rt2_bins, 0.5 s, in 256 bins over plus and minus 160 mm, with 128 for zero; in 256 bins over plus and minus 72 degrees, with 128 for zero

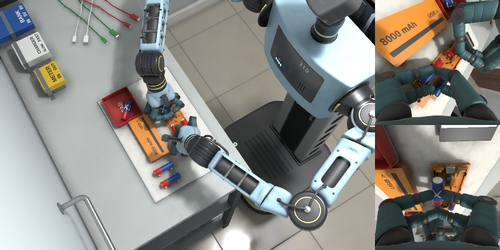R 445 -148 42, 2 38 -93, -100 3 -1, 8, tips 19 -12 107, 19 12 108, -19 4 106, -19 -4 106. L 441 -86 38, 0 -67 -75, -63 -58 52, 0, tips 1 0 132, 19 -13 106, -19 -12 106, -19 12 105. Base. Camera 683 388 1340, -20 -34 -92, -85 52 -1

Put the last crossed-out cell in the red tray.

0 191 69 134 127 125 96 255 128 128 128 128 128 128 128 128 128 128 128 128 128 128 128 128 128 128 255 128 128 128 128 128 128 128 128 128 128 128 128 128 128 128
